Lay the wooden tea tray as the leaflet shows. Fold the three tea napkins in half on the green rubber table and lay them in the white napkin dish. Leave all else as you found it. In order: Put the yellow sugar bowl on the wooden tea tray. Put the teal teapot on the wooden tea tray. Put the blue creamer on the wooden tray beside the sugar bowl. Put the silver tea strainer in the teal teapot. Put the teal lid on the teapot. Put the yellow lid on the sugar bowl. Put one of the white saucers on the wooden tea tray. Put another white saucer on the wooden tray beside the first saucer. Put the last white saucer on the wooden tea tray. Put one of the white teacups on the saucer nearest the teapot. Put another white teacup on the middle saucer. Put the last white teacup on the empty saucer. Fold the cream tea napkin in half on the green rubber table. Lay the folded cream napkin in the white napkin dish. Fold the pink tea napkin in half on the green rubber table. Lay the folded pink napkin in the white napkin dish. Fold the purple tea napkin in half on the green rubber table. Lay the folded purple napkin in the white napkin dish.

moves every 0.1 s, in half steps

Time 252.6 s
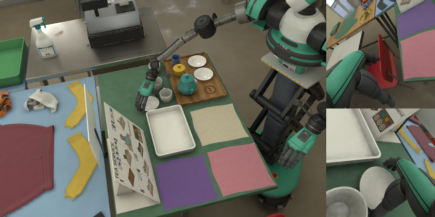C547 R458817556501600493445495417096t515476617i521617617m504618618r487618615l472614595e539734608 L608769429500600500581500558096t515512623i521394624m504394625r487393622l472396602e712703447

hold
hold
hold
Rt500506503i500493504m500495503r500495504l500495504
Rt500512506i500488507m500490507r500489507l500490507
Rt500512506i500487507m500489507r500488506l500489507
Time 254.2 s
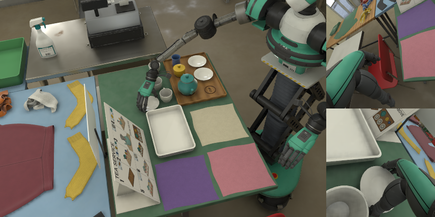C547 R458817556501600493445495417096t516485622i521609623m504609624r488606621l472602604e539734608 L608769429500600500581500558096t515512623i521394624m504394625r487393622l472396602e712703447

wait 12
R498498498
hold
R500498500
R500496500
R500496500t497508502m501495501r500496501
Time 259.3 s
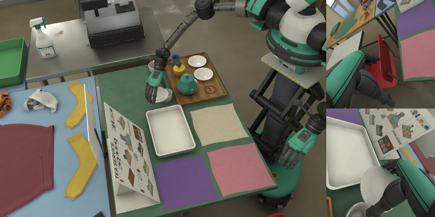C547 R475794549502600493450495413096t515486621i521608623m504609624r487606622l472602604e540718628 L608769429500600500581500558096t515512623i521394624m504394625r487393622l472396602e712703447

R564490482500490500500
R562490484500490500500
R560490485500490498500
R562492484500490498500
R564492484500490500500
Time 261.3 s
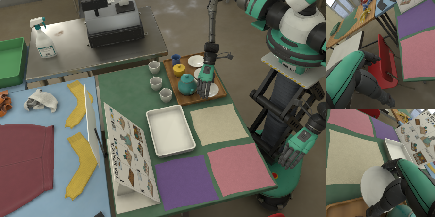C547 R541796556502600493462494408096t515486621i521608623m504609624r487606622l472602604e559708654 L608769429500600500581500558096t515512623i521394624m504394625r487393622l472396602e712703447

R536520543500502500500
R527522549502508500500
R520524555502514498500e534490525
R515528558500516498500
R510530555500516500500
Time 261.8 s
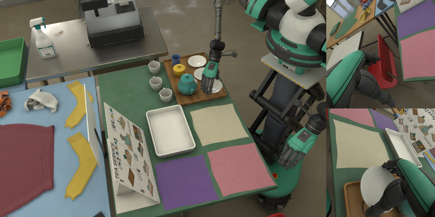C547 R547803571502600493453495412096t515486621i521608623m504609624r487606622l472602604e568704660 L608769429500600500581500558096t515512623i521394624m504394625r487393622l472396602e712704447

R506530546502512500500
R502532536502506500500
R499530525
R498526517500502500500
R496520511
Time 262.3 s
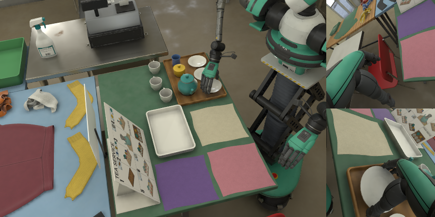C547 R547811578502600493448495415096t515486621i521608623m504609624r487606622l472602604e571705662 L608769429500600500581500558096t515512623i521394624m504394625r487393622l472396602e712704447

R497514507e491502496
hold
hold
R500500500
hold
hold
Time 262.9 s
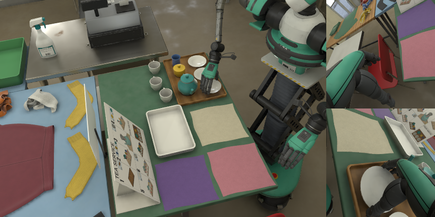C547 R546813579502600493448495415096t515486621i521608623m504609624r487606622l472602604e570706661 L608769429500600500581500558096t515512623i521394624m504394625r487393622l472396602e712703447

R498502500500500502500
R498504500501500504500
R498506498501500504500
R498506498501500504500t498506501m502494501r500495501e489502494
R498506500
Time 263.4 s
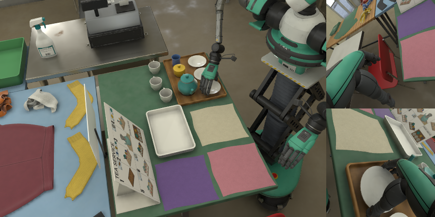C547 R546814579499600494448494415096t515486621i521608623m505609624r487606622l472602604e569707660 L608769429500600500581500558096t515512623i521394624m504394625r487393622l472396602e712703447

R500506500
R500508500
R500506500
R500506500
R500506500e489502494
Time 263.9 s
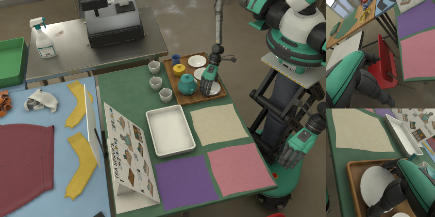C547 R545816579499600494448494415096t515486621i521608623m505609624r487606622l472602604e567708659 L608769429500600500581500558096t515512623i521394624m504394625r487393622l472396602e712703447

R500506500e486500493
R500498500e504500501
hold
Rm500495501
hold
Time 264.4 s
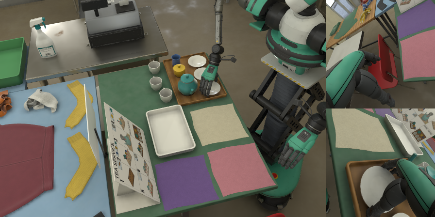C547 R545816579499600494448494415096t515486621i521608623m505609624r487606621l472602604e567708659 L608769429500600500581500558096t515512623i521394624m504394625r487393622l472396602e712704447

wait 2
Rt499504501i500496502m500496501r501496501
Rt500501500i500499500m500499500r500499500
Rt500499500i500500499m500501500r500501500
Rt500499499i500501499m500502499r500502500l500501499
Rt500499499i500503498m500502498r500503499l500502499
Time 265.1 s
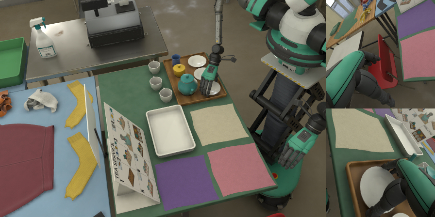C547 R545816579499600493448494415096t516483620i521609623m505610624r487607621l472601604e567707659 L608769429500600500581500558096t515512623i521394624m504394625r487393622l472396602e712703447

R502502502t500499499i500507497m500503498r500503499l500503498
Rt498496498i500506496m500505497r500506496l499509494
Rt499495497i500507494m500505497r500508495l500507495
Rt500497499i500503497
Rt501499499l500504497
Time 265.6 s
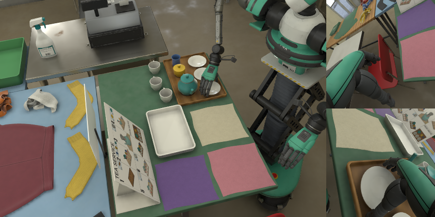C547 R546816579499600494448494415096t515478618i521616618m505616620r487616616l473606601e567708659 L608769429500600500581500558096t515512623i521394624m504394625r487393622l472396602e712703447

Rl500504497
Ri500499501
Rr501500500
Rl499504497
hold
hold
Rl499504497
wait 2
R500484498l499504497
R502470498
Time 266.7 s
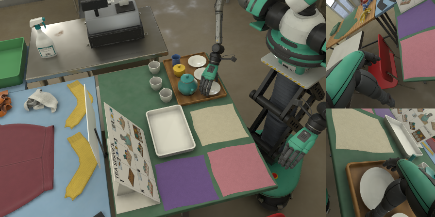C547 R546814578499600494448494415096t515479617i521615619m505616620r488617616l472611597e567707660 L607769429500600500581500558096t515512623i521394624m504394625r487393622l472396602e712703447

R504466499
R503468497
R503480497
R500492500
hold
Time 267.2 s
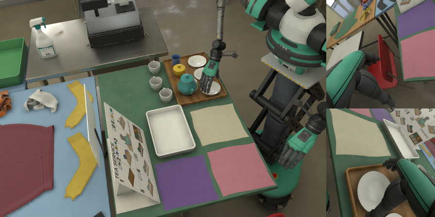C547 R546809578499600494448494415096t515479617i521615619m505616620r488617616l472613596e571703662 L608769429500600500581500558096t515512623i521394624m504394625r487393622l472396602e712703447

R500500500
R500498498t500502501i500496502m499497502r500497502l500497502
R499490486502496502500t500507505i500491505m499492505r500492505l500492506
R498478472506492501500t500511506i500488506m500488505r500488506l500489507
R492466455508490498500i500489505m500488504r500488504l500492505
R485458442508488498500t500507503i500495502m500495502r500495502l500496502
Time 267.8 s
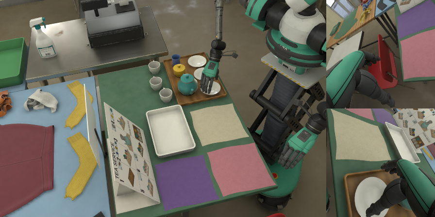C547 R545804573499600498452497412096t515487623i521604625m504605625r488606621l472602603e567702660 L608769429500600500581500558096t515512623i521394624m504394625r487393622l472396602e712703447

R474460440506492499500i500498501m500497501r500496500l500501500
R461466443t500502501i500499500m500498500l500501500
R451470445t500503501m500499500l500499501
R447472444t500508502i500496501m500499500l500498501
R445472447t500501500i500501500
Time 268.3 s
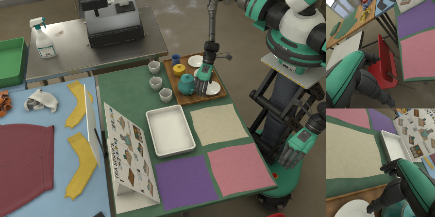C547 R535795557500600501456500410093t515493625i521601626m504602625r488601621l472601604e558708653 L608769429500600500581500558096t515512623i521394624m504394625r487393622l472396602e712703447

R443474453i500501500
R435480467498502500500
R429486485500506500500
R422492499500508502500e484500483
R420496507498508502500
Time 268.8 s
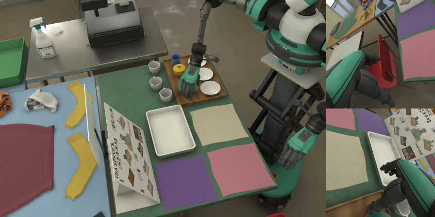C547 R517790550500600501453501412094t515493624i521602626m504602626r488602621l473599605e552712647 L608769429500600500581500558096t515512623i521394624m504394625r487393622l472396602e712703447

R418496510498508502500
R421500511500508500500
R424502519500510500500
R429508530500510502500
R434514543500508502500
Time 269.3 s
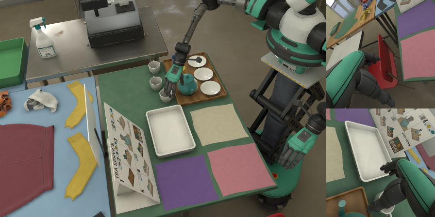C547 R495791555500600500446500416094t515492624i521602626m504602626r488602621l473599605e549713643 L608769429500600500581500558096t515512623i521394624m504394625r487393622l472396602e712703447

R441520548500508502500
R448530544500508502500
R461538537500506500500
R477540524
R490534508
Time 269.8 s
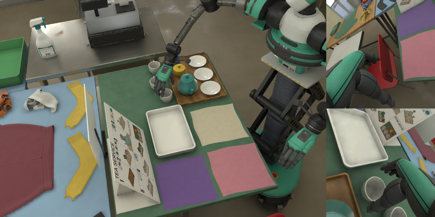C547 R483798565500600500441500419094t515492624i521602626m504602626r488602621l472599605e548716641 L608769429500600500581500558096t515512623i521394624m504394625r487393622l472396602e712703447

R498520502
hold
hold
hold
R500502500
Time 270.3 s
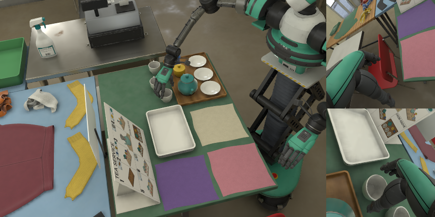C547 R483802565500600500441500419094t515492624i521602626m504602626r488602621l473599605e547717641 L608769429500600500581500558096t515512623i521394624m504394625r487393622l472396602e712703447

R498506498
R500510498
R500512500
R500512500
R500510500
